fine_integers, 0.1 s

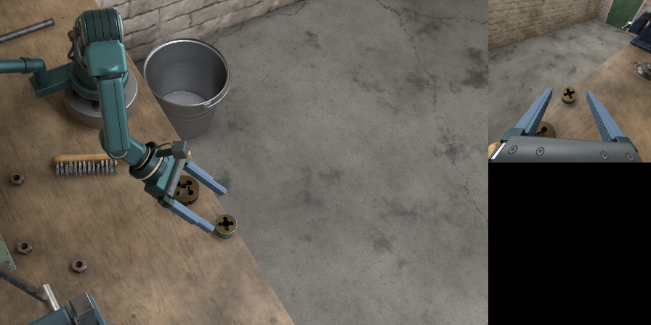R 355 62 70, 56 56 -62, 70 -71 0, 69. Camera 859 -317 1276, -40 34 -85, 50 86 11
35476,6153,7010,-23639,-9715,-11500,6900

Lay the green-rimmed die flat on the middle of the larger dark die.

35571,6322,6843,-23616,-9732,-11512,6900
